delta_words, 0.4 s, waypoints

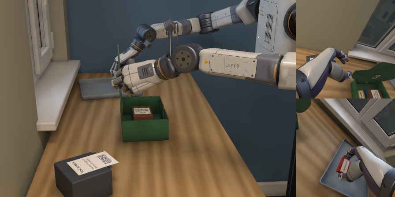R -107 503 1626, 0 100 0, -97 -1 -26, 55, tips 15 11 125, 24 81 125, 6 81 125, -10 41 57, -22 41 52. L -56 327 1023, -29 57 77, 94 0 35, 34, tips 15 -22 124, 24 -71 126, 6 -71 125, -10 -40 66, -22 -39 59. Base. Camera 579, 0 35 94, 100 0 0

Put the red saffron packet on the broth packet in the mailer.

R right 49 up 42 near 80 cw 3 close 15t501513499i499494499m500493498r499502498l500501498 L right 0t500501500m500500500r500500500l500500500 B500500500
